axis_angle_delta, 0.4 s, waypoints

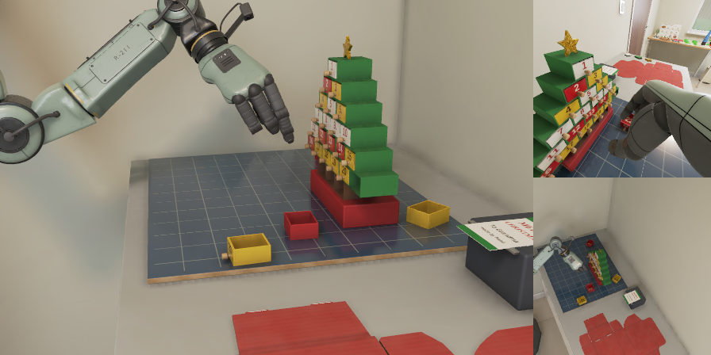R 688 -59 152, 48 5 -87, 11 -99 1, 29, tips 19 23 149, 20 90 150, 8 52 90, -13 48 79. Base. Camera 461 -938 363, 22 93 -31, 97 -23 -1

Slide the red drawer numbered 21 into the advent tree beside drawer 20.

position: 3.7 11.8 0.8; rotation: -0.02 0.16 0.99 10.8; gripper: 3.0; thumb: 0.0 0.0 0.0; index: 0.0 0.0 0.0; middle: 0.0 0.0 0.0; ring: 0.0 0.0 -0.1
